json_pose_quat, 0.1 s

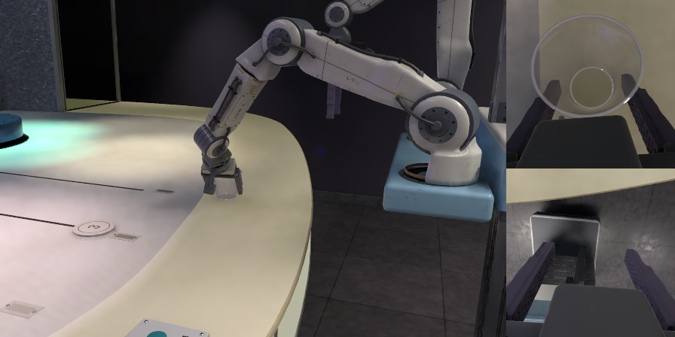R 535 -177 1193, 0 0 -100, 0 -100 0, 80. L 804 -81 976, 15 -69 -70, -98 -21 0, 69. Camera 319 1063 1359, 32 -91 -25, -94 -34 1
{"right": {"position": [0.535, -0.177, 1.193], "rotation": [0.000, 1.000, 0.000, 0.000], "gripper": 0.080}, "left": {"position": [0.804, -0.081, 0.976], "rotation": [0.241, 0.716, -0.582, 0.300], "gripper": 0.069}}

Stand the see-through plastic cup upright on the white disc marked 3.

{"right": {"position": [0.534, -0.177, 1.193]}, "left": {"position": [0.805, -0.079, 0.986], "rotation": [0.236, 0.725, -0.571, 0.304], "gripper": 0.066}}
